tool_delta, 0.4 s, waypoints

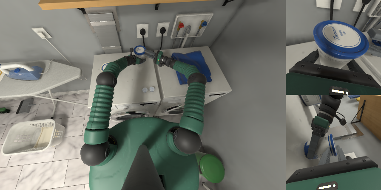R 28 613 675, -87 0 49, 0 -100 0, 25. L -25 706 709, 40 57 72, 87 -1 -49, 95. Base. Camera 736, 0 92 40, 100 0 0

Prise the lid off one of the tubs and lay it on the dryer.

R501500500500500500475 L501501499500500501490 B500500500
